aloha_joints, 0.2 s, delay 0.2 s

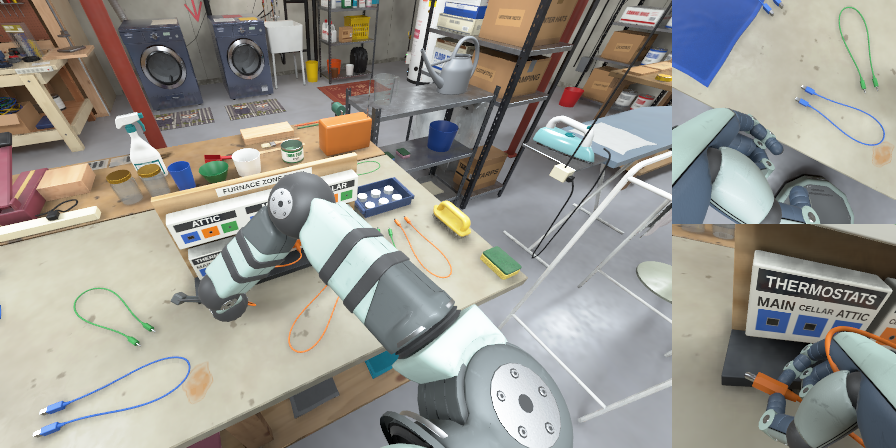R joints 107 6 36 92 40 32 54, 608 -93 65, 38 41 -83, 69 -72 -3, 1, tips 14 30 90, 16 50 91, 5 38 53, -8 36 47. L joints 164 45 10 91 45 -58 8, 461 332 345, -21 -78 -58, -58 -39 72, 22, tips 13 -15 91, 14 -63 91, 5 -37 63, -8 -34 56. Torso joints 827. Base. Head -43 43. Camera 116 -54 685, 53 -50 -68, -68 -73 0
[2.871, 0.788, 0.176, 1.590, 0.778, -1.014, 0.141, 0.27, 0.013, -0.015, 0.091, 0.014, -0.063, 0.091, 0.005, -0.037, 0.063, -0.008, -0.034, 0.056, 1.867, 0.099, 0.623, 1.608, 0.703, 0.553, 0.943, 0.02, 0.014, 0.030, 0.090, 0.016, 0.050, 0.091, 0.005, 0.038, 0.053, -0.008, 0.036, 0.047, 0.827, 0.000, 0.000, 0.000, -0.750, 0.751]

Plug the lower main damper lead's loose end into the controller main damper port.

[2.870, 0.787, 0.176, 1.589, 0.778, -1.014, 0.142, 0.27, 0.013, -0.015, 0.091, 0.013, -0.063, 0.091, 0.005, -0.037, 0.063, -0.009, -0.033, 0.055, 1.951, 0.245, 0.697, 1.713, 0.759, 0.438, 1.097, 0.00, 0.016, 0.040, 0.085, 0.017, 0.041, 0.087, 0.005, 0.038, 0.052, -0.008, 0.036, 0.047, 0.827, 0.000, 0.000, 0.000, -0.750, 0.751]
